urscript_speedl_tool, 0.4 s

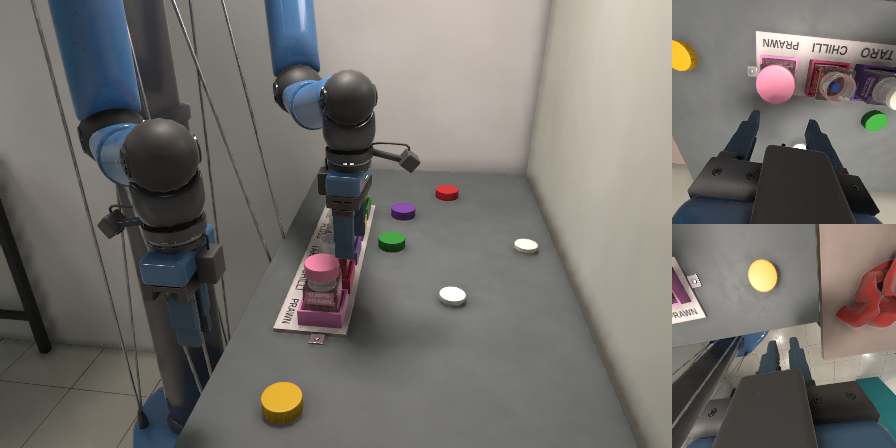R -183 399 512, 0 100 0, -16 0 -99, 17. L 13 396 726, 0 100 0, 26 0 97, 66. Base. Camera 541, -1 45 89, 100 2 0

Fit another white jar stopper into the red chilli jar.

speedl(in_tool([0.000, 0.000, 0.000, 0.00, 0.00, 0.00]), a=5) # right
rq_move(208) # right
speedl(in_tool([-0.133, 0.058, 0.010, 0.01, -0.01, -1.39]), a=5) # left
rq_move(77) # left
set_base([0.000, 0.000, 0.000])
